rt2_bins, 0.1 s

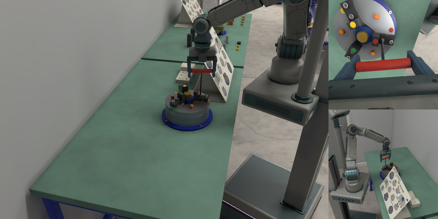R 304 365 1077, -1 1 -100, -79 -61 1, 95. Base. Camera -357 1366 1679, 56 -62 -55, -76 -65 -4

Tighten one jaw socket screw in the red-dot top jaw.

0 129 128 128 128 127 87 57 128 128 128
